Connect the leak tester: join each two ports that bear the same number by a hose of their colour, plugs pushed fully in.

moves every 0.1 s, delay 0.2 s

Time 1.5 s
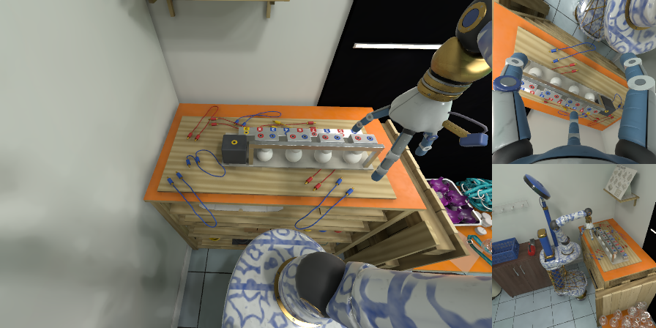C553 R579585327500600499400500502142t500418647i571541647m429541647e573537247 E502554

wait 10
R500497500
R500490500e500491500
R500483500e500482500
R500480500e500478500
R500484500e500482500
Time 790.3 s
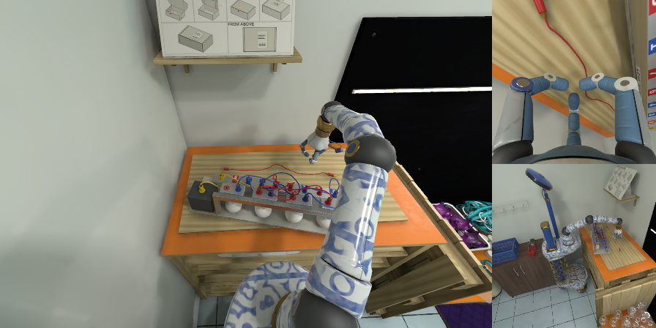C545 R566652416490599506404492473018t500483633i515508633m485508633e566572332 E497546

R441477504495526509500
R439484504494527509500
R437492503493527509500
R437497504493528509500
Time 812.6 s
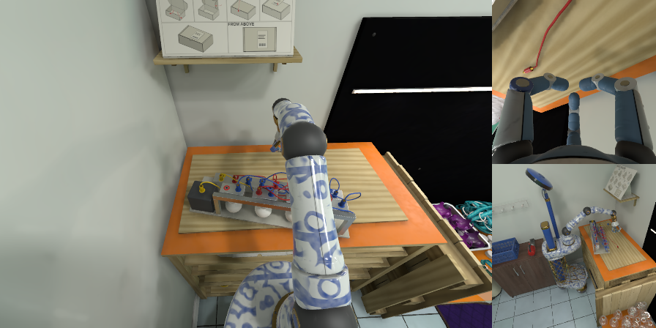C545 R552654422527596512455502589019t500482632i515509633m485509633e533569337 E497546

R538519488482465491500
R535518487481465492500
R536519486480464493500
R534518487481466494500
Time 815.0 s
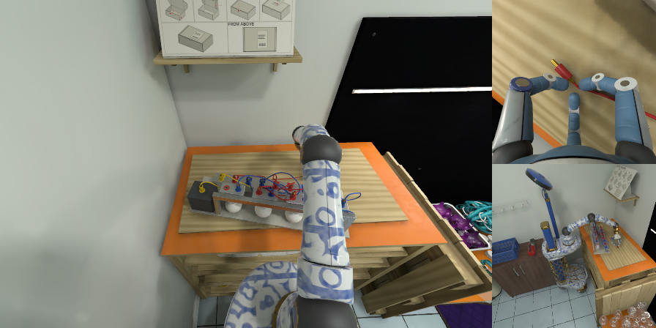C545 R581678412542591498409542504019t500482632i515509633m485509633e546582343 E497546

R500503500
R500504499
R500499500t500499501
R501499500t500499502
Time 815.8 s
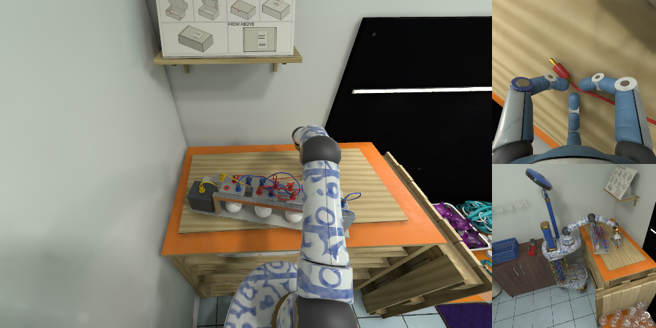C545 R581679412542591498409542504018t500483632i515509633m485509633e546582343 E497546

Rt500502501i499499500m501499500
Rt500502499i497498498m503498498
Rt500504498i494496496m507496496
Rt500506496i491495494m509495494
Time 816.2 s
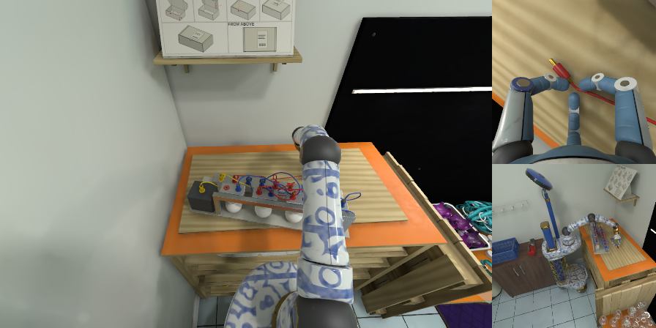C545 R581679412542591498409542504016t500484632i514508632m486508632e546582343 E497546

hold
Rt500504499i495497498m505497498
Rt500496503i504502504m497502504
R500501499t500497504m496503505
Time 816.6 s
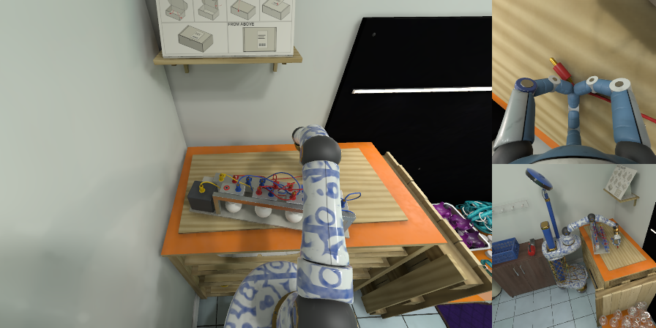C545 R581679412542591498409542504002t500490629i507504628m493503628e546582343 E497546

Rm496503503
R500501500
Rt500504501i497498501m504498500
Rt500504501i496498501
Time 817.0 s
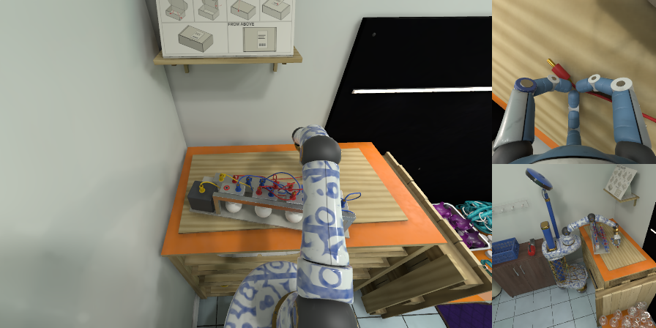C545 R581679412542591498409542504009t500488632i511506632m489506632e546582343 E497546

Rt500504500
Rt500505500i495498500m505497500
Rt500505500i495498500
Rt500505500i495497500m505497500
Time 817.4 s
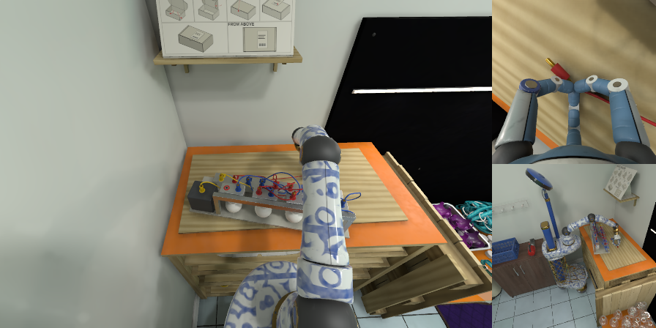C545 R581680412542591498409542504000t500493633i508504633m493504633e546582343 E497546

R501499500t500506500i494497499m506497499
R501497500t500504499i497499498m503499498
R501493500t500506496i493496494m507495494
R500488500t500509493i489493490m511492490
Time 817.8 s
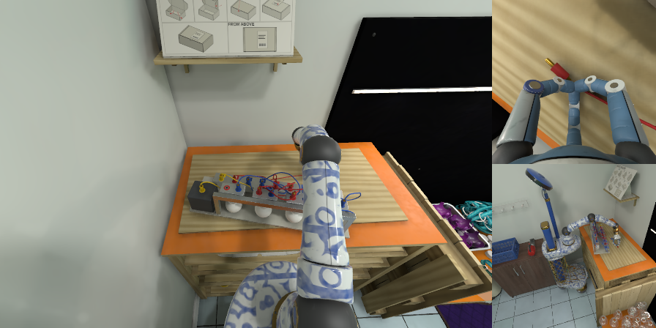C545 R581679412542591498409542504000t500495635i507505636m494505636e546582343 E497546

R500483499t500510492i486491489m514491489
R500480500
R500484500m513492489
hold
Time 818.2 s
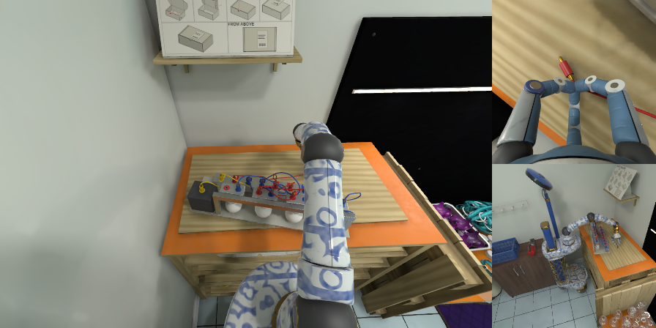C545 R581672412542591498409542504000t500495634i507504635m494504635e546578341 E497546

hold
hold
hold
hold
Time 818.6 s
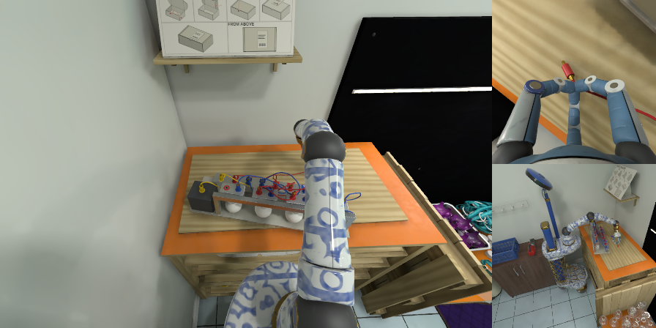C545 R581670412542591498409542504000t500495634i507504635m494504635e546577341 E497546

hold
hold
hold
hold
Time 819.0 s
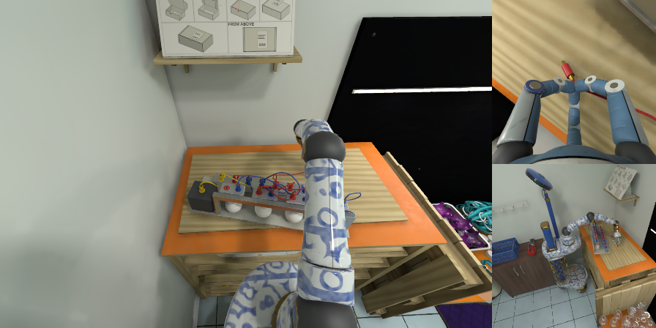C545 R581670412542591498409542504000t500495634i507504635m494504635e546577341 E497546

hold
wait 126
R494490500505502501500
R488478499511504504500
R480463497519506507500
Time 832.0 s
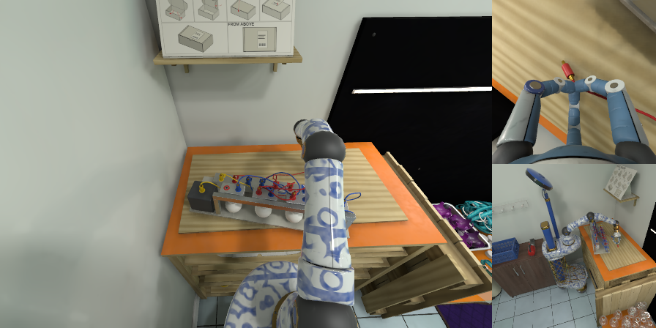C546 R580669412542591500409542506000t500495634i507504635m494504635e545575339 E497546

R473453498525508510500
R468447497527509513500
R465448496527510515500
R461452495524510517500
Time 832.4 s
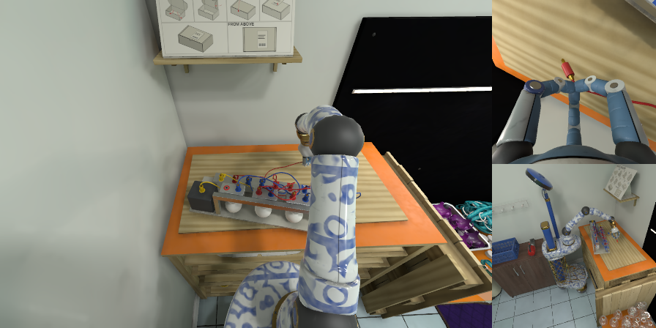C545 R569650412530591528407522528000t500495634i507504635m494504635e543554324 E497546

R457457493520510518500
R452463492516511518500
R447469490512511519500
R443476489507511519500
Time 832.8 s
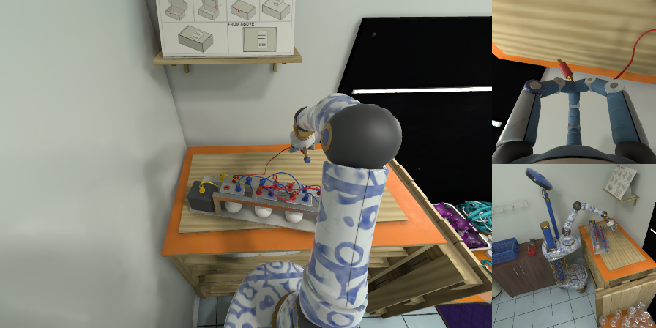C545 R550631410514584553412487545000t500495634i507504635m494504635e539540305 E497546

R442483488502511519500
R441488487499510518500
R440491484497510517500
R441492481495511517500
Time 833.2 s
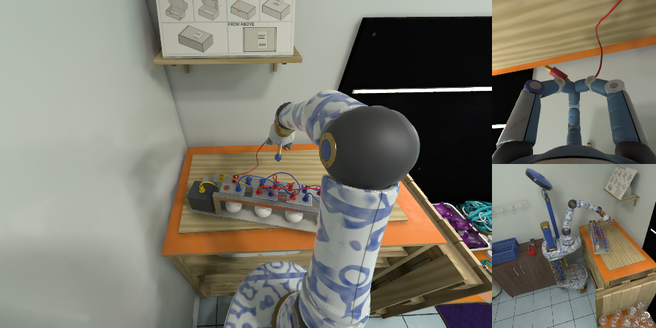C545 R524622404500583556428461557000t500495634i507504635m494504635e534536296 E497546

R443493478494511516500
R446494473492512514500
R449495466490513512500
R456498457487513509500
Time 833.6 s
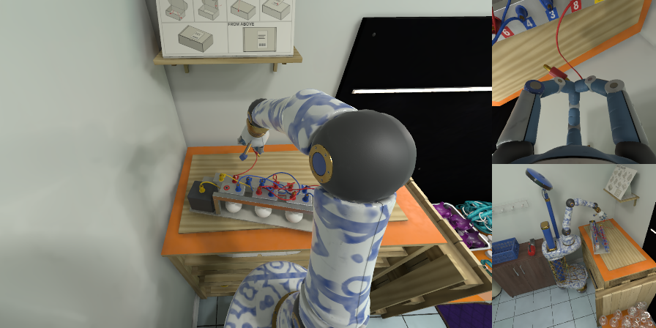C545 R499619394491586550450453572000t500495634i507504635m494504635e529535291 E497546

R465501453486513506500
R476507458488510504500
R485514466492506502500
R494513479496503501500
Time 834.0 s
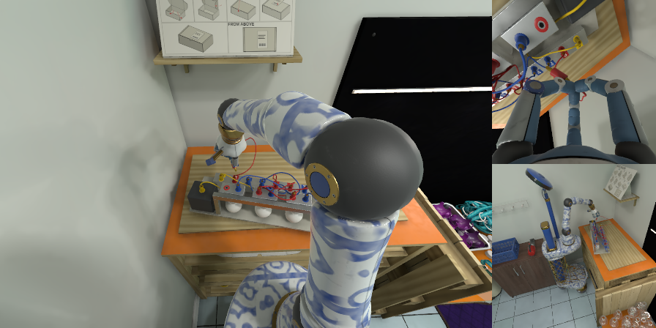C545 R484620374490593536469463588000t500495634i507504635m494504635e527534285 E497546

R499509490
R500505496
hold
hold
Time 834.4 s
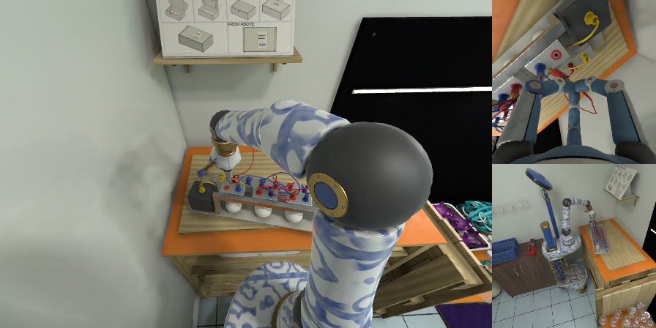C545 R482625368490594533472466590000t500495634i507504635m494504635e527533284 E497546

hold
hold
hold
hold
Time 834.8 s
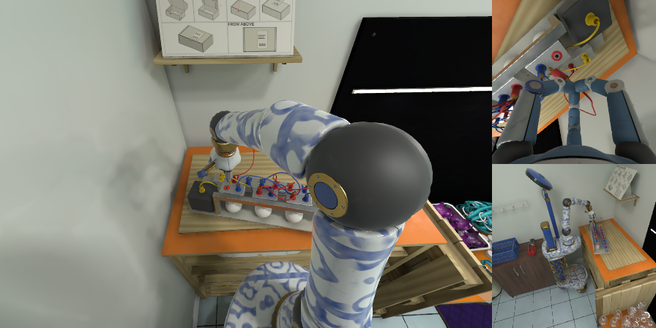C545 R482625368490594533472466590000t500495634i507504635m494504635e527533284 E497546

hold
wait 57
R492507504507500502500
R485513507513500504500
R487509504510500504500
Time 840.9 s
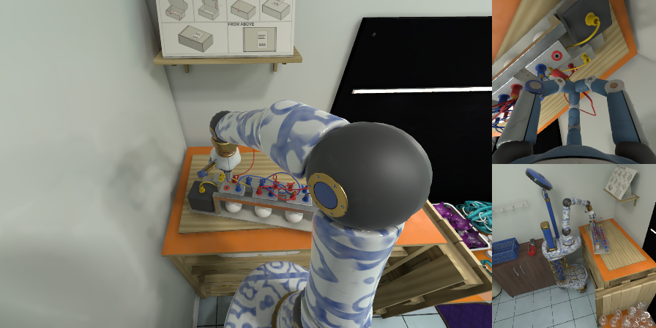C545 R482625368490593534472465589000t500495634i507504635m494504635e527533284 E497546

hold
hold
hold
hold
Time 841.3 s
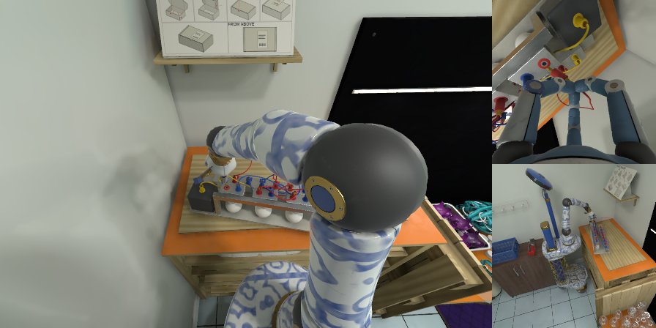C545 R477628370486589544474454585000t500495634i507504635m494504635e526533283 E497546

hold
hold
hold
hold
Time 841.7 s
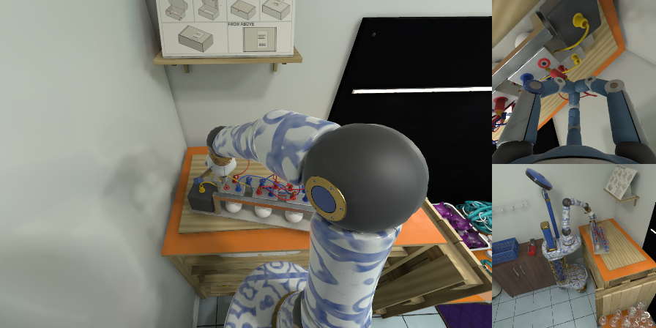C545 R477628370486589544474454585000t500495634i507504635m494504635e526533283 E497546

hold
hold
hold
hold
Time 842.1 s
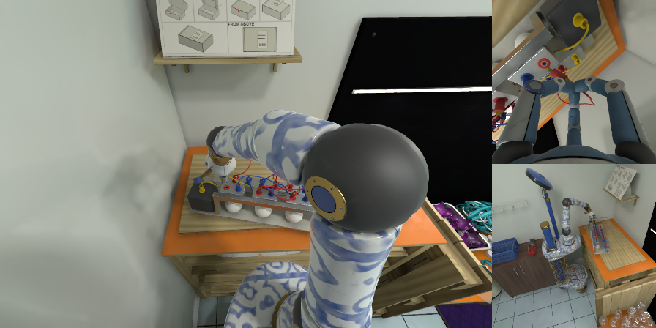C545 R477628370486589544474454585000t500495634i507504635m494504635e526533283 E497546

hold
hold
hold
hold
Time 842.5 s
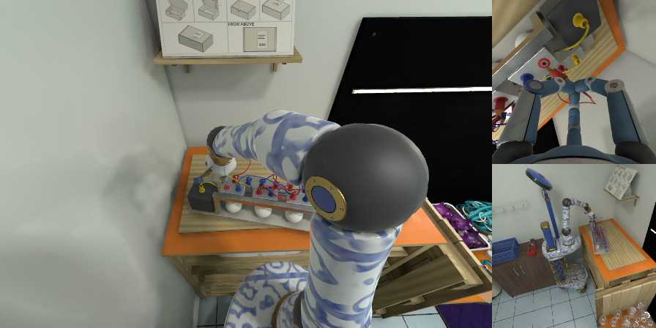C545 R477628370486589544474454585000t500495634i507504635m494504635e526533283 E497546

hold
hold
hold
hold
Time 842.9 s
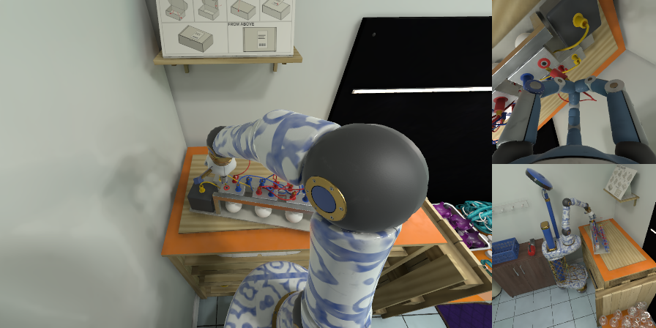C545 R477628370486589544474454585000t500495634i507504635m494504635e526533283 E497546

hold
hold
hold
hold
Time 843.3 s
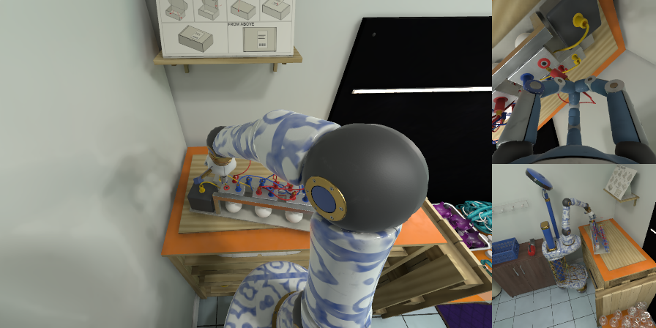C545 R477628370486589544474454585000t500495634i507504635m494504635e526533283 E497546

hold
hold
hold
hold
hold
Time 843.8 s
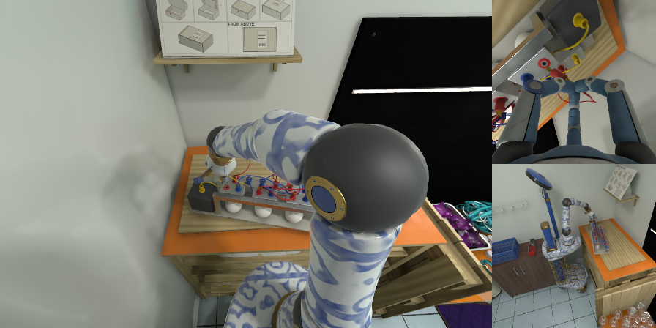C545 R477628370486589544474454585000t500495634i507504635m494504635e526533283 E497546

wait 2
R500505498
R499510497
R500509499
R501505501
R502503501
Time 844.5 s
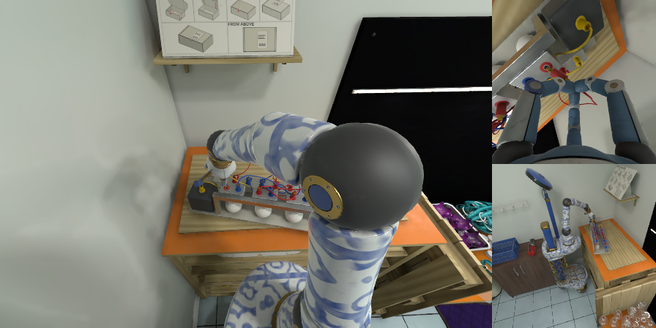C545 R477631369486589544474454585000t500495634i507504635m494504635e526534284 E497546

R502503501
R502502499
R503502497
R503500495499499499500
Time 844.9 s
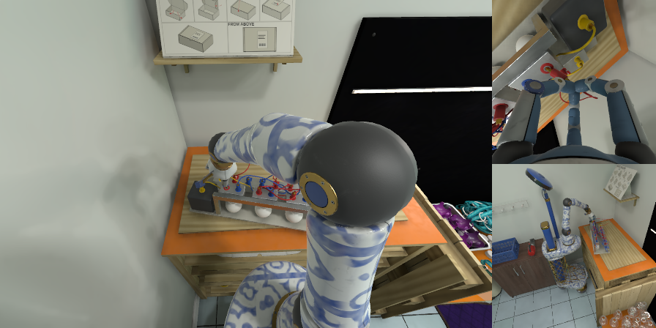C545 R478633370486589544474454585000t500495634i507504635m494504635e525534285 E497546

R503498494498499499500
R504498493497500499500
R505499492496500499500
R506499492496500499500
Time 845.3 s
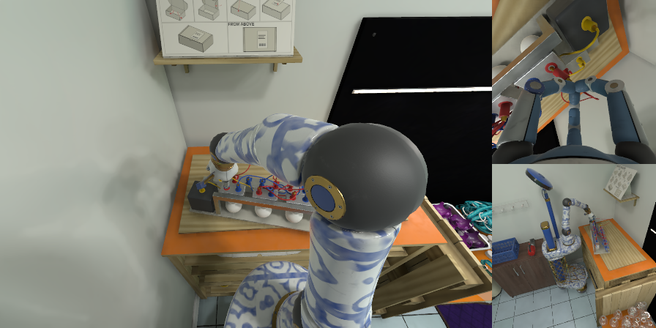C545 R479632367486590542472456585000t500496634i507505635m494505635e527533283 E497546

R506500491496500499500
R506501491496500498500
R505502492496500498500
R503502495
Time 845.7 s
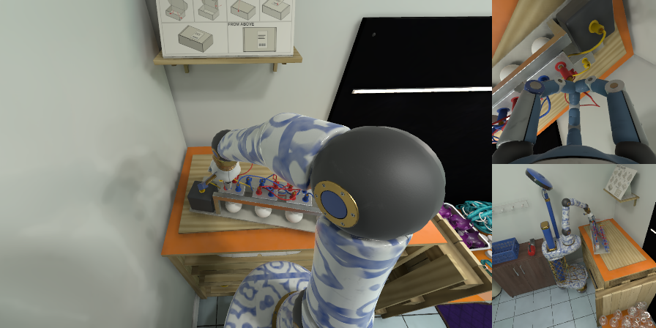C545 R482631364488592538472460587000t500496634i507504635m494505635e528533281 E497546

hold
hold
hold
hold
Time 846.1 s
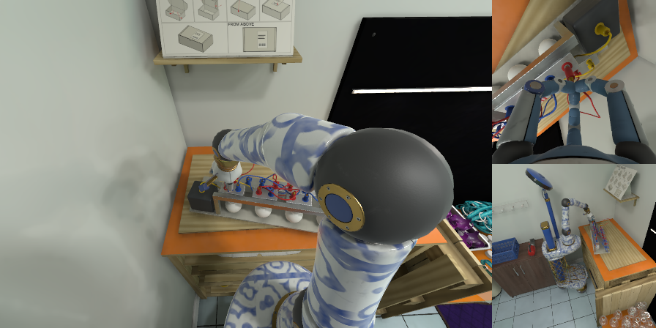C545 R483631363489593536471462588000t500495634i507504635m494504635e528532281 E497546

hold
hold
hold
hold
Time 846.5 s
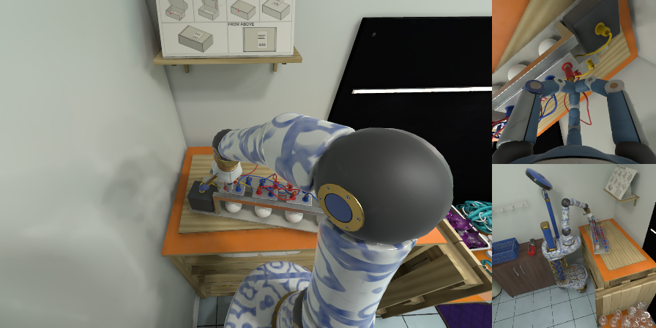C545 R483631363489593536471462588000t500495634i507504635m494504635e528532281 E497546

hold
hold
hold
hold
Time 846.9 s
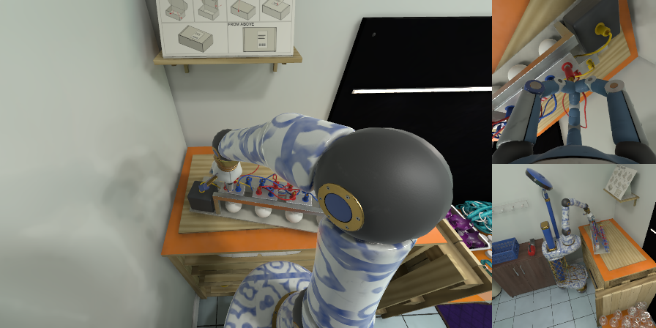C545 R483631363489593536471462588000t500495634i507504635m494505635e528532281 E497546

hold
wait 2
R499505501
R498510502
R498513502
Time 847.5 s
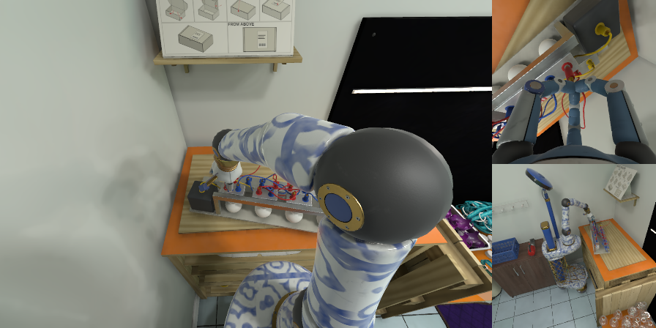C545 R482631363489593536471462588000t500496634i506504635m494505635e528533281 E497546

R499514502
R500514502
R500514502
R500515501
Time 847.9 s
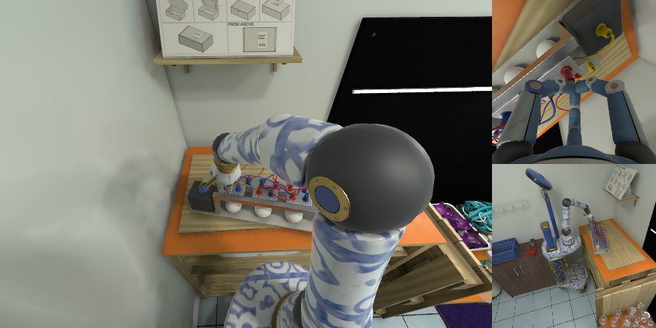C545 R482634364488592536471462588000t500496633i506505634m494505634e527533284 E497546

R500515501
R500512500t500508495
R500514501m512490491
R500515501
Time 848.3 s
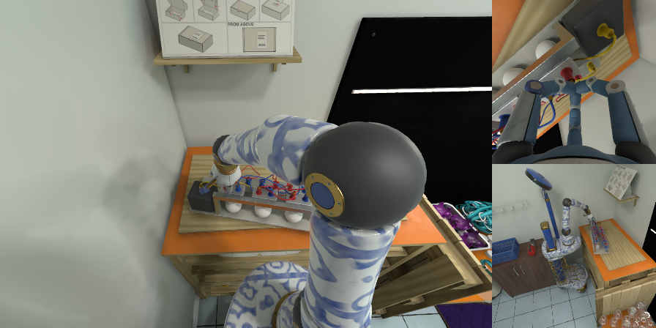C545 R482636364488592537472462588000t500497632i506506634m495506633e526533285 E497546

R500516501
hold
hold
hold
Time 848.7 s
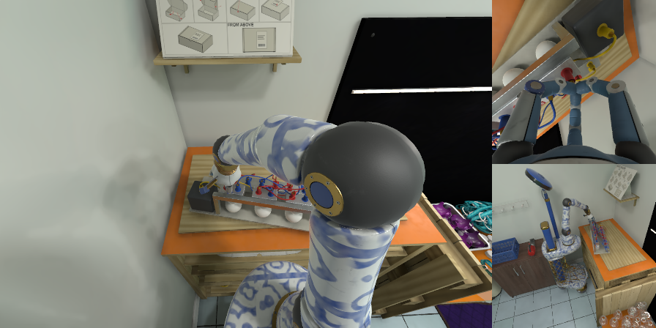C545 R481636365488592537472461588000t500497632i506507633m495506633e526534285 E497546

hold
hold
hold
hold
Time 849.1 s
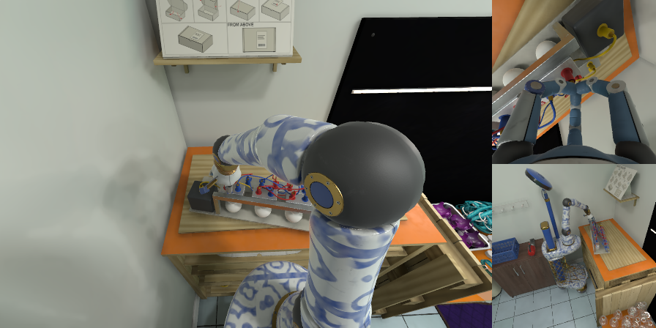C545 R481636365488592537472461588000t500497632i506507633m495506633e526534285 E497546

R499506501499500500500
R500509501i488490492m512490492
R500507501t500500497i494494494m505494494
R500503500499500499500t500488500i507501498m493501498
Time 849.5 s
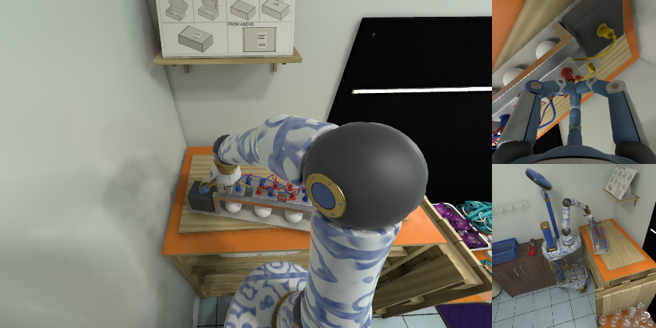C545 R482635364488592536472462588000t500497633i506506634m495506634e527533284 E497546

R500502500t500479501i515507499m484507499
R500501499t500478503i516508500m483508501
R500499500t500484502i511506501m483508502
R500497500t500495500m493504501
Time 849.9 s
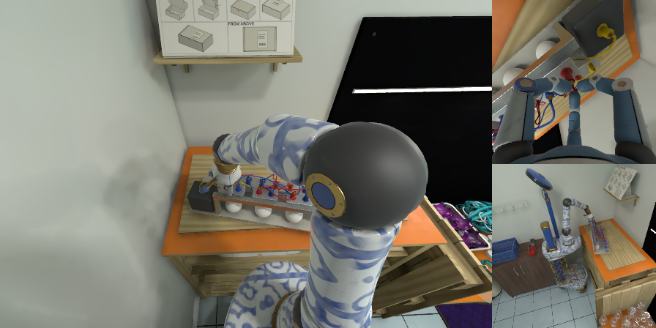C545 R482636364488593536471463588025t500478633i517510632m483510632e527533284 E497546

R501491498t500500499m499501500
R501485497
R500477496t500501500
R499473495
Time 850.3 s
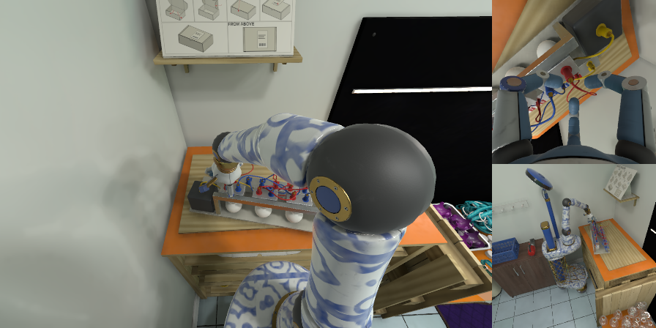C545 R482632363488593536471462588037t500474632i522513633m477514632e528533282 E497546

R498471493
R497472493
R497478495
R497486497
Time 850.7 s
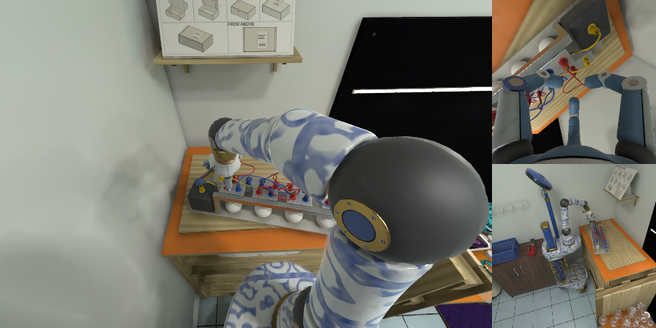C545 R481619360488593536471462588036t500474633i522513633m477513632e531531275 E497546

R498494499
hold
hold
R504502495500498498500t500497500i503502500m498501501
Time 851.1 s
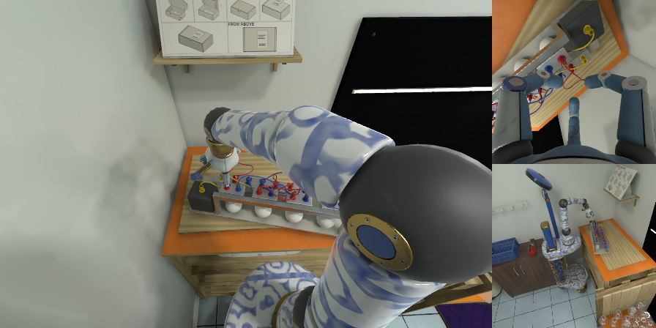C545 R480616360488593536471463588036t500474633i522513633m477513632e532531274 E497546

R509505489499495496500t500495500i504502500m496502501
R516508481499490493500i504502500m496502500
R521511477498487491500
R522515476497486490500
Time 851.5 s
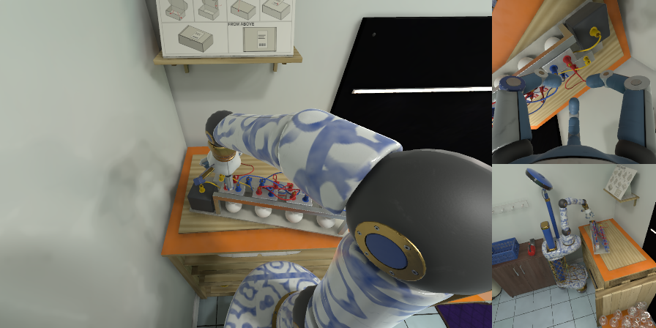C545 R484618355491594534462465586044t500470633i526515633m474515633e533531270 E497546

R520519480497486491500
R516523487497487492500
R513525492497488492500
R511525496497490493500
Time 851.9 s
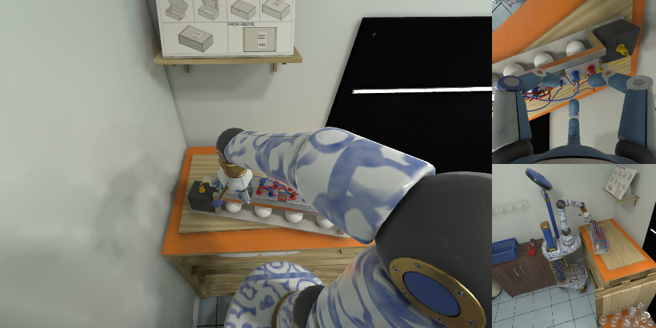C545 R493626347497595530441474576046t500469633i527515633m473515632e536531267 E497546

R509525499497491494500
R508525499497491495500
R507524499498492495500
R506518500499494496500
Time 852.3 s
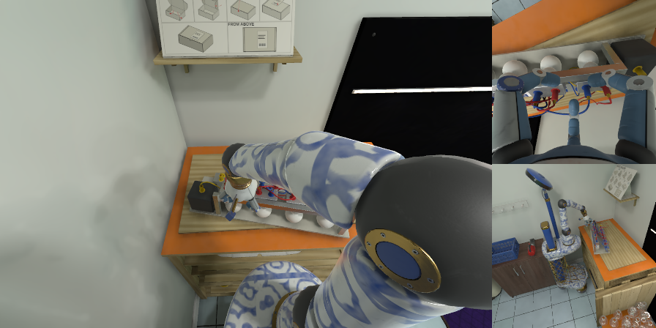C545 R498637345502597525428484567046t500469633i527515633m473515632e533531272 E497546

R504512500499496498500
R502505500499498499500
R501501500
hold
